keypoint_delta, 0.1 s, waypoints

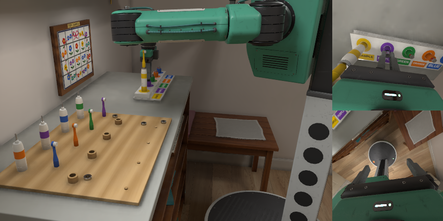R 311 89 1351, 0 100 0, 53 0 85, 110. L -74 347 1276, 0 100 2, 17 -2 99, 12. Base. Camera 426, 1 38 93, 100 -2 0

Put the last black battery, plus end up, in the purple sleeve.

R500500500 L500510500498501489502501512 B500500500
